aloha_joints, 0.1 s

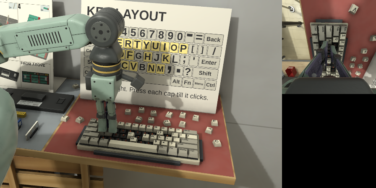R joints -18 115 63 111 56 103 -2, 488 -276 50, 0 0 -100, 98 -20 0, 6. Torso joints 618. Camera -89 -306 474, 86 -7 -50, -6 -100 4
[-0.315, 2.009, 1.105, 1.944, 0.979, 1.793, -0.034, 0.05, 0.618]

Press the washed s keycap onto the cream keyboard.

[-0.315, 2.009, 1.105, 1.944, 0.980, 1.793, -0.034, 0.00, 0.618]
